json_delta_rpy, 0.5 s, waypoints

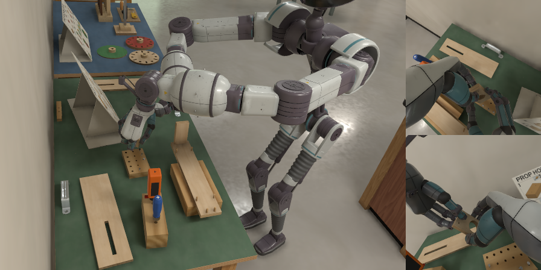R 865 -48 1000, 60 57 -56, 76 -61 19, 50, tips 22 22 153, 30 92 155, 6 92 154. L 885 -14 1036, -24 -54 -81, -60 -57 56, 14, tips 22 -41 153, 30 -75 154, 6 -76 154. Base. Camera 1322 1001 1888, -48 -64 -60, -85 51 13

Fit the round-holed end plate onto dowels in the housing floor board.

{"right": {"position": {"x": 0.2, "y": -0.1, "z": -0.1}, "grip": 0.43, "thumb": {"thumb_x": -0.5, "thumb_y": -0.6, "thumb_z": 0.0}, "index": {"index_x": -0.2, "index_y": 1.1, "index_z": 0.0}, "middle": {"middle_x": 0.0, "middle_y": 1.0, "middle_z": 0.0}}, "left": {"position": {"x": -0.1, "y": -0.2, "z": 0.1}, "grip": 0.00, "thumb": {"thumb_x": 1.9, "thumb_y": -18.7, "thumb_z": -6.9}, "index": {"index_x": -0.1, "index_y": 13.0, "index_z": -4.6}, "middle": {"middle_x": 0.0, "middle_y": 7.3, "middle_z": -2.7}}, "base": {"forward": -0.2, "left": 0.0, "turn_left": 0.0}}
